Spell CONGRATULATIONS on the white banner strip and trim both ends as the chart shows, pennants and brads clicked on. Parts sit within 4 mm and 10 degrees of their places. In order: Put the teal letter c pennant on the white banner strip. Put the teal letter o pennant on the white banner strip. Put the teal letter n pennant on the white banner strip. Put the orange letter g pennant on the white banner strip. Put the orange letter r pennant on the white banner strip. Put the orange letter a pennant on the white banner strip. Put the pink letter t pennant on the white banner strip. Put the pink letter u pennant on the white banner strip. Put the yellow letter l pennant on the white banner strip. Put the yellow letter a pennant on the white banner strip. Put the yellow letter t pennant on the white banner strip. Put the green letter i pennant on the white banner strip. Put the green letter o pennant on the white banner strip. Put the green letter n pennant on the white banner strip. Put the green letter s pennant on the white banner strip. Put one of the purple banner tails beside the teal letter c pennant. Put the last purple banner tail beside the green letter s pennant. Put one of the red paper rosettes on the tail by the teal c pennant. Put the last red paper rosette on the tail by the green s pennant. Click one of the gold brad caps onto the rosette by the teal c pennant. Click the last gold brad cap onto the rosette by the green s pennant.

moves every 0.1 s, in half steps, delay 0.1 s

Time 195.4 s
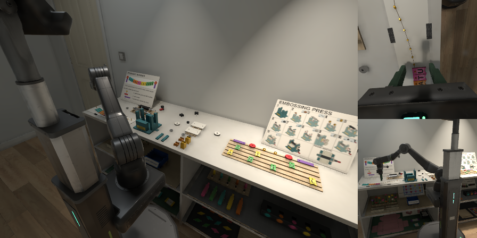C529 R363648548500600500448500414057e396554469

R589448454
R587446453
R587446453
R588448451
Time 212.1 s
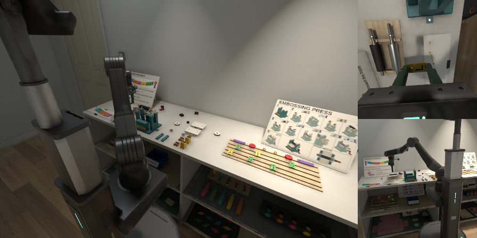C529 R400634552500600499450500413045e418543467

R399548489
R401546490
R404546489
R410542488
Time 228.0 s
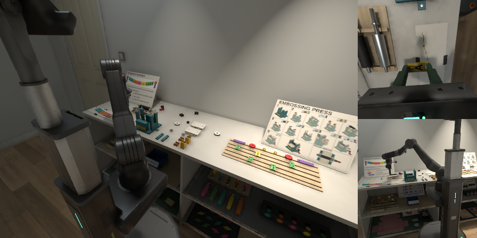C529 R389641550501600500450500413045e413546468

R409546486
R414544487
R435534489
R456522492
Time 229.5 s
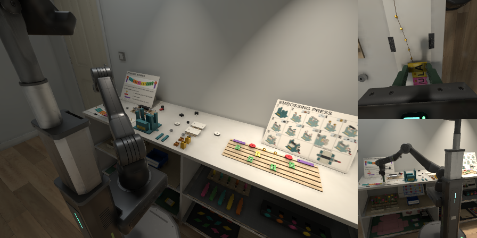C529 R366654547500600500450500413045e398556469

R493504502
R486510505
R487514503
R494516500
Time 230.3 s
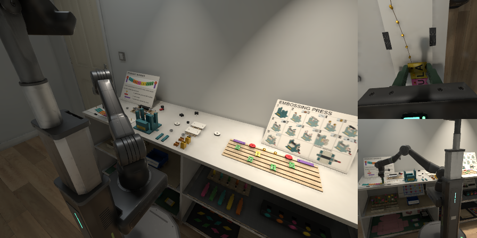C529 R364660548500600500450500413045e396561471

R502524499
R502524499
R501514498
R501502498
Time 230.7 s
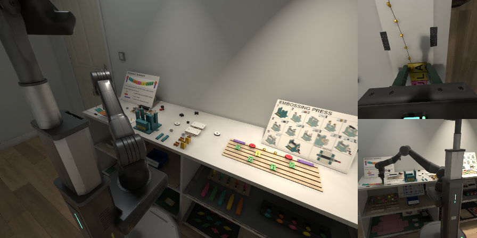C529 R364662548500600500450500413045e396562471

R501498498
R501496498
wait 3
R501498498
R501500498500500500512
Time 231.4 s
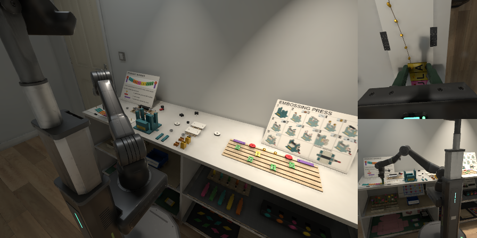C529 R364662548500600500450500413045e396562471

hold
hold
hold
R502496499
R502480499
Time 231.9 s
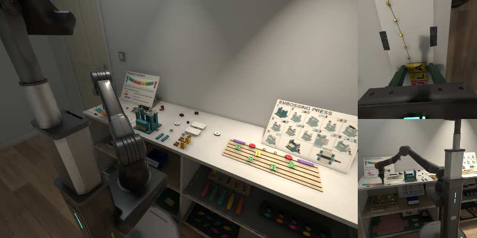C529 R363662548500600499450500413057e396562471

R505462497
R517454492
R531452486
R552450477
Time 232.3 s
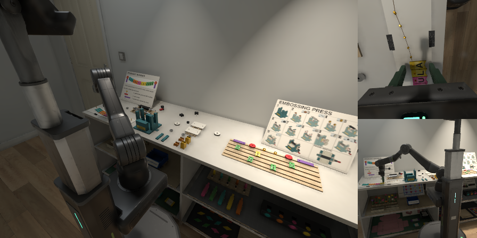C529 R366654547500600500450500413057e398558470

R570444469
R582440464
R585438461500498500500
R585438461
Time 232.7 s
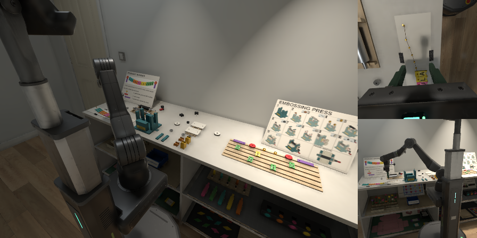C529 R381642541500600500450500413057e407544463

R587440461
R589442462
R589444460
R592450458
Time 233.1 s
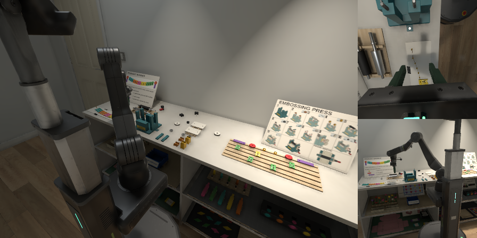C529 R400629532500600500451500413057e419531453

R596458458
R599466456
R599472456
R601478457
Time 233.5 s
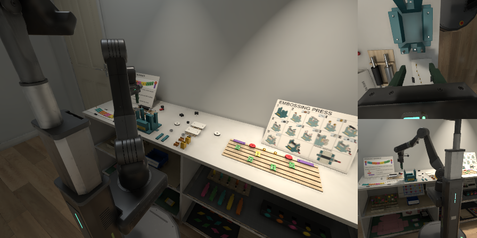C529 R421621523499600500451500413057e431522442

R601486455
R602494453500498500500
R604498453
R603500455
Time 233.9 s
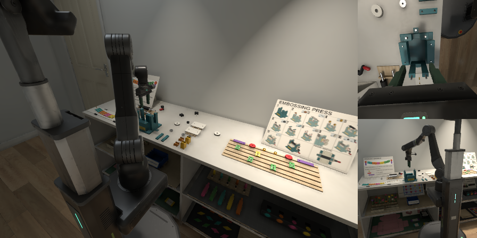C529 R444619514499600500452500413057e440517433

R603502455
R603504455
R603508455
R601512455499498498500
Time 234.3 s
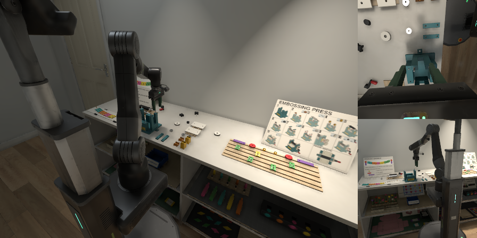C529 R466620504499600500452499413057e448514427

R601512455
R601514455
R603518457
R601520457
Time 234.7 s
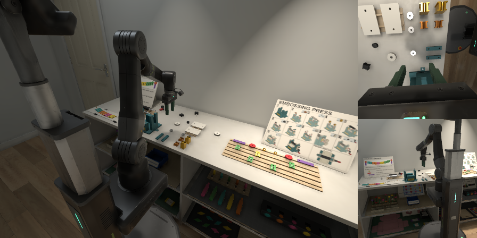C529 R488623494499600500452499412057e454514424

R601522457
R601522457501498498500
R601522457
R601522457
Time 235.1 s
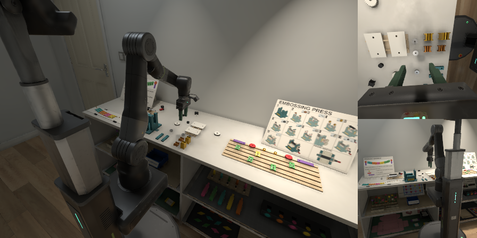C529 R510628485499600500453500412057e462515426

R601522457
R601522457
R601522457
R601522457
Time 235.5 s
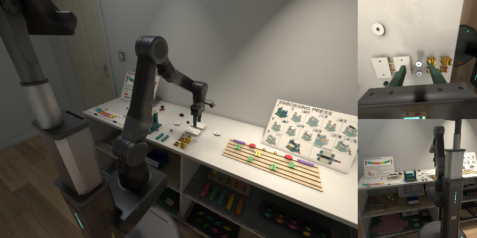C529 R532633475499600500453500412057e473518428

R601522457
R599522456
R599520456501498498500
R598520458
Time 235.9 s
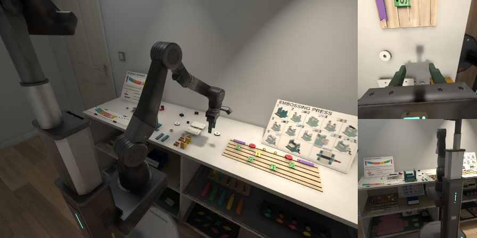C529 R555638466499600500453500412057e487523430

R598522458
R599522456
R599520456
R599520456
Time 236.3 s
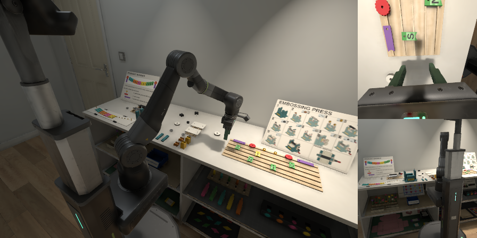C529 R577643456499600500454500411057e502531430

R597520456
R597520456
R596520458
R594520459
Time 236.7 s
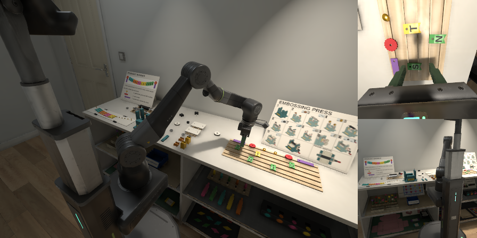C529 R599647447499600500454500411057e518542428

R587518461
R566514470
R543508478
R522502489
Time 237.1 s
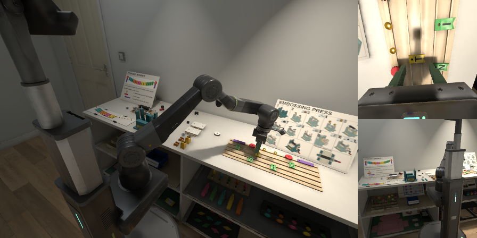C529 R616651440499600500454500411057e531556426

hold
hold
hold
hold
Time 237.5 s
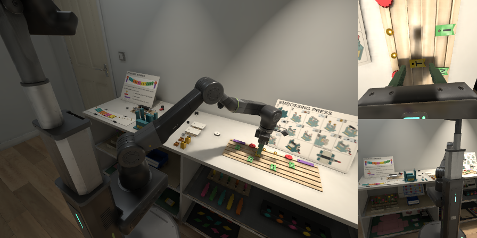C529 R618652439500600500454500411057e533558425

hold
R495498503
hold
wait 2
R497512497
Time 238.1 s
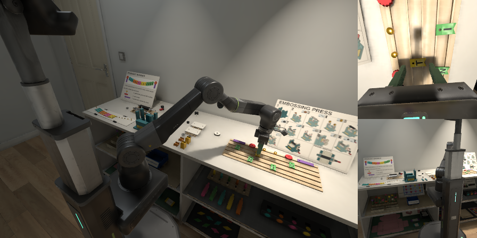C529 R618652439500600500454500411057e533558425

R495528495498500499500
R497532495
R498528499
R498516499500502500500
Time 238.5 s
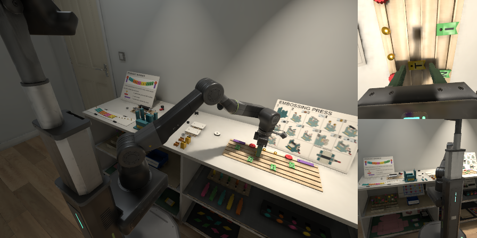C529 R617657439500600499454499411057e534560426

hold
hold
R498496499500500500460
R498498499500500500460
R498498499500500500460
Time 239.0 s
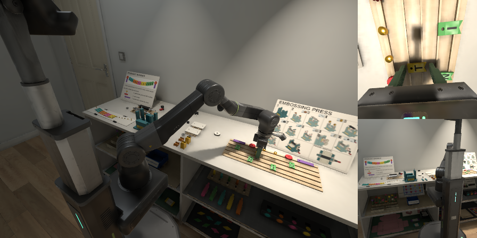C529 R617659439500600499453499412057e534561426

hold
R496498499500500500490
R496498499501500498490
R498494499501500498490
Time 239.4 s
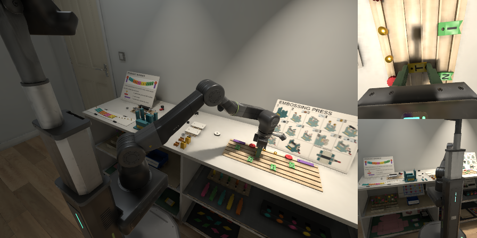C529 R617659438499600499453499412045e534561426

R498482499
R498470499
R498464499
R498466499
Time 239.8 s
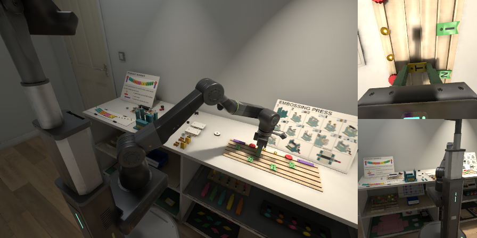C529 R617656438500600500453500412045e533559426

R498478499
hold
hold
R481496509
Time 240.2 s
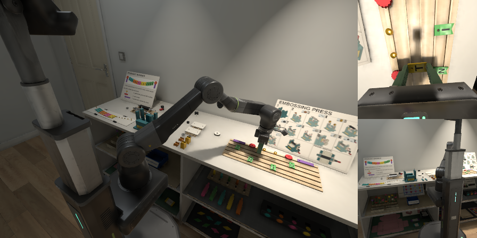C529 R617651439500600499453500412045e532557425

R463490521
R441484536
R424482546
R411478555
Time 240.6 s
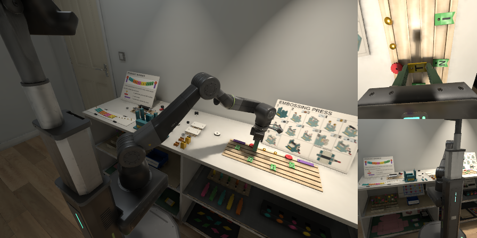C529 R610650443500600499453500412045e527552427

R408478558501500502500
R406478558
R406478556
R406478558500500500500
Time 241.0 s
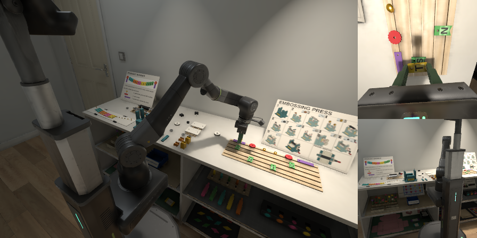C529 R591646455500600500453500412045e514541432

R406480558
R408480558
R408480558
R406480558
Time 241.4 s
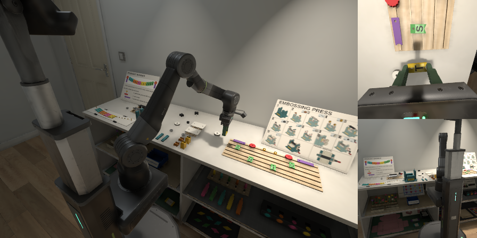C529 R571642468500600500453500412045e501532435

R406482558500502500500
R406482558
R406482558
R406482556
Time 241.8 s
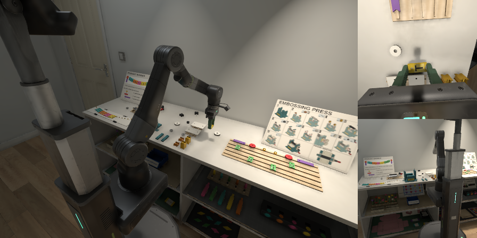C529 R551638481500600499452500412045e488527438

R408482556
R408482558
R408482558501502502500
R408482558
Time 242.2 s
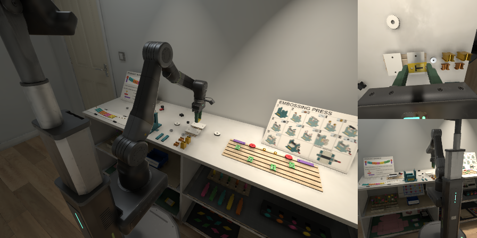C529 R530634494500600499452499412045e476523440

R406482556
R406484556
R408484556
R408482558
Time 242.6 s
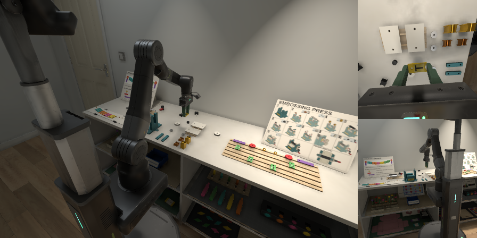C529 R510631507500600499452499413045e467522442

R408482556
R406482556500502500500
R406482556
R408482556
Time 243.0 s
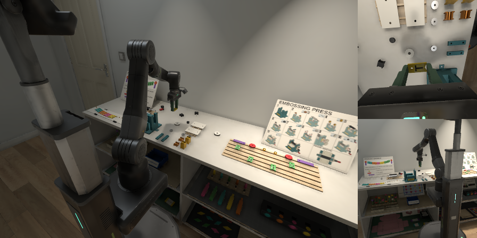C529 R490627520500600499451499413045e458523446

R409482554
R407484554
R407484554
R407482554
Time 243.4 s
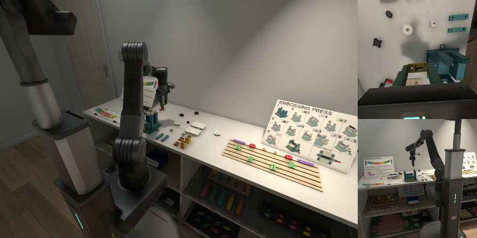C529 R469624532500600499451499413045e450525451

R407482552501502502500
R405482547
R404484541
R414486529
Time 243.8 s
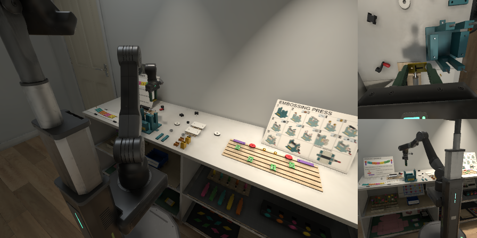C529 R448620544500600499450499413045e441530457

R425490517
R433502509
R436518506
R427534503
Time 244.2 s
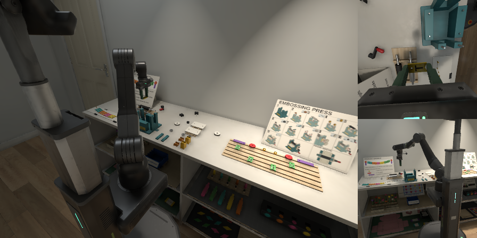C529 R431619549500600499450499413045e434533461

R413546501
R405550497
R406552493
R406552489
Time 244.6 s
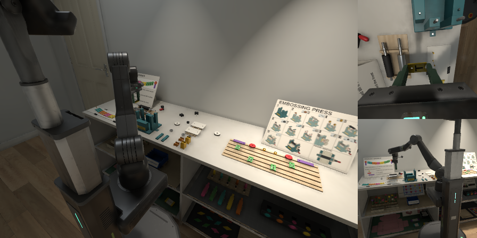C529 R413628550500600499450499413045e425538464

R407554485
R408554481
R408552479
R412550480
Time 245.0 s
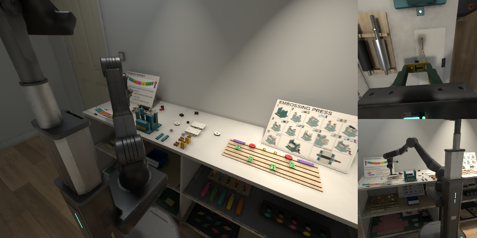C529 R392641547500600500450499413045e414544466

R418546482
R438538485
R458524489
R479510494
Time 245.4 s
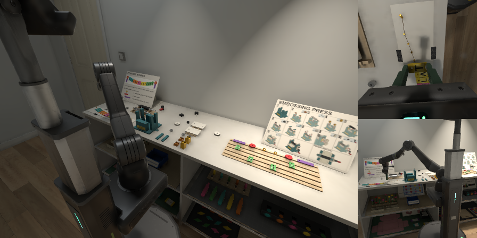C529 R374651544500600499450499413045e403550466

hold
hold
hold
hold
R503498497
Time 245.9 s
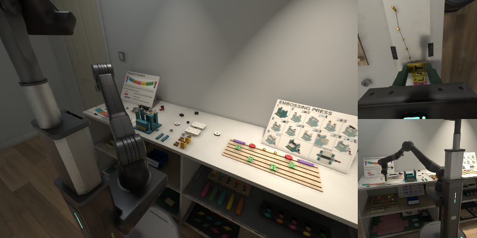C529 R372653543499600500450499413045e402551466

R505498495
hold
hold
hold
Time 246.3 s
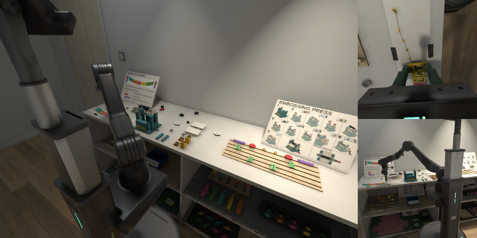C529 R372653543499600500450499413045e402551466

R493506502501502498500
R487516509
R489522510
R495522505
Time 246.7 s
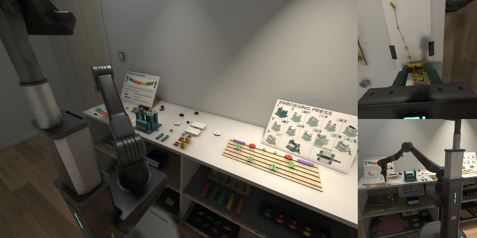C529 R370655545500600500449500414045e401553467

R498520501
R498516499
R501518498
R501524496
